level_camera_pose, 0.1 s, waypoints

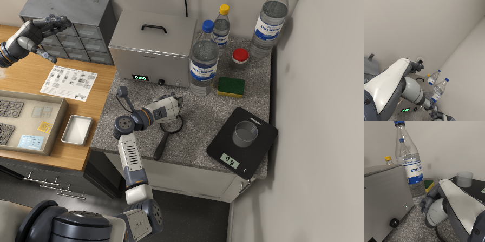R -31 768 475, 21 60 77, 95 -30 -2, 0, tips 21 44 80, 18 47 124, 6 44 74, -10 40 66, -22 39 60. L -337 551 519, 98 5 -19, -20 30 -93, 96, tips 15 12 123, 21 -106 124, 4 -106 125, -13 -107 122, -28 -104 102. Camera 846, 0 90 44, 100 0 0
R492692369521560577595470498000t500500500i500500500m500500500r500500500l500500500 L416638380598505481480530407096t500500500i500500500m500500500r500500500l500500500

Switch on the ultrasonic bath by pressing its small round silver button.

R492688365521560578595470498000t500501499i499502501
